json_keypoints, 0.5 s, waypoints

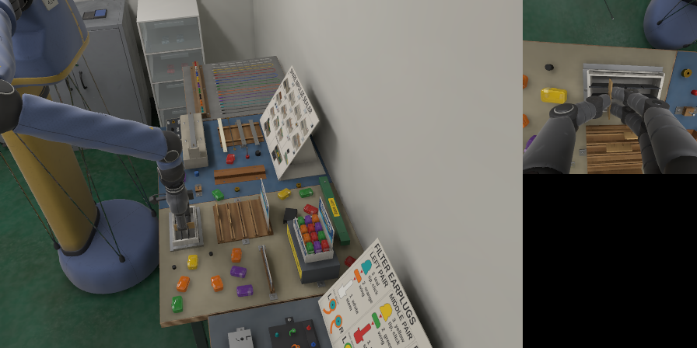R 588 -563 74, -2 8 -100, -16 98 8, 0, tips 0 -9 176, 15 9 177, -15 9 177. Base. Camera 888 -1562 1188, -2 74 -67, 100 0 -3
{"arm": {"points": [590.2, -572.8, 193.7, 589.5, -573.2, 73.3, 586.2, -553.5, 74.9], "thumb": [0.0, -9.3, 175.6], "index": [15.2, 9.4, 177.3], "middle": [-15.2, 9.3, 177.1]}, "base": [0.0, 0.0, 0.000]}

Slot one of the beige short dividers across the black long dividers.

{"arm": {"points": [589.2, -575.4, 189.2, 588.2, -574.0, 68.8, 584.5, -554.4, 70.7], "thumb": [0.0, 15.0, 162.1], "index": [15.2, -8.5, 168.6], "middle": [-15.2, -8.6, 168.2]}, "base": [-0.1, 0.0, 0.000]}
